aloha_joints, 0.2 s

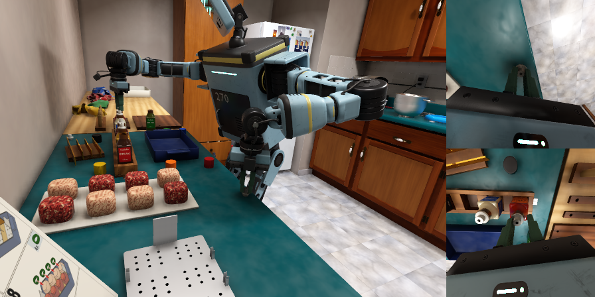R joints 107 56 -79 102 87 -98 45, 497 -317 153, 1 -2 -100, 0 -100 2, 28. L joints 93 83 -90 123 79 -76 86, 357 402 26, 0 -1 -100, -70 71 -1, 14. Torso joints 449. Base. Camera 852 867 378, -61 -72 -32, -78 62 7
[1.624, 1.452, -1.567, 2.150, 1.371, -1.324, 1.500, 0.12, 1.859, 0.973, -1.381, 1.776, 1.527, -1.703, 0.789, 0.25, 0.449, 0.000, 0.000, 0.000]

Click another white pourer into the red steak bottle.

[1.638, 1.458, -1.553, 2.161, 1.387, -1.347, 1.501, 0.07, 1.871, 0.971, -1.374, 1.774, 1.536, -1.719, 0.790, 0.25, 0.449, 0.000, 0.000, 0.000]
